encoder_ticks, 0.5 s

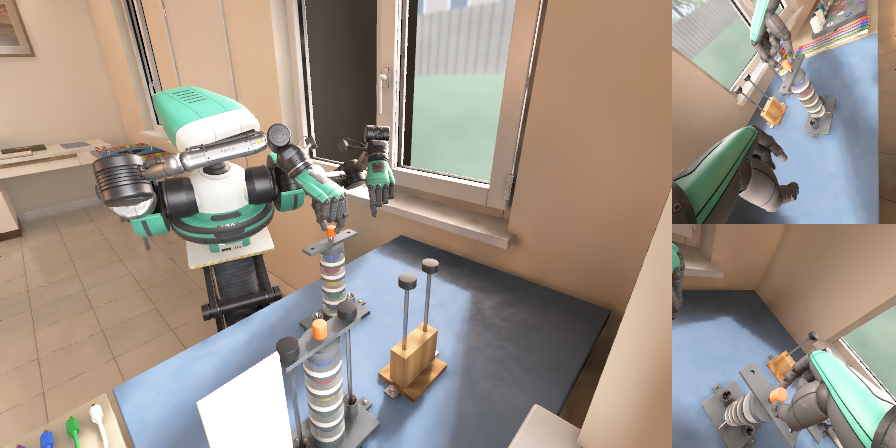R joints 133 0 -86 80 90 -70 44, 489 206 264, 1 0 -100, 75 67 1, 7, tips 15 32 124, 15 63 125, 7 45 62, -10 42 56, -22 41 51. L joints 134 119 -79 130 110 -88 -8, 337 396 218, 0 -1 -100, -91 41 0, 19, tips 15 -23 125, 15 -71 125, 6 -43 74, -10 -40 66, -22 -39 60. Torso joints 127. Base. Camera 1146 -37 583, -85 33 -41, 38 92 -5
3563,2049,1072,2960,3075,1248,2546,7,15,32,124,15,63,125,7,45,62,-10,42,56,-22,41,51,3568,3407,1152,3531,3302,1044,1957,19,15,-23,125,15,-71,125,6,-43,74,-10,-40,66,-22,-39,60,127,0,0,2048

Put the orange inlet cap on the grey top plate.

3551,2054,1063,2978,3060,1259,2560,0,16,40,122,16,54,123,7,45,62,-10,43,56,-21,40,51,3568,3407,1152,3531,3301,1045,1957,19,15,-23,125,15,-71,125,6,-43,74,-10,-40,66,-21,-39,59,127,0,0,2048
